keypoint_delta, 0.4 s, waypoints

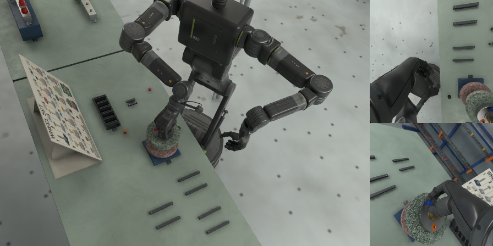R 65 1263 794, 1 100 -2, -60 0 -80, 8, tips 16 34 124, 24 57 126, 7 57 126, -10 43 56, -22 42 51. L 315 1247 769, -68 66 32, -56 -75 34, 40, tips 15 -19 124, 21 -74 125, 4 -75 125, -12 -75 122, -28 -77 109. Base. Camera 2294, 9 82 56, 99 -11 0

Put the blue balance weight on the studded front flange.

R500500500503500504497500496t500497500i499503500m500501500r500500500l501499501 L500500499503504500498497503t500500500i500501500m500500500r500500500l500500500 B500500500
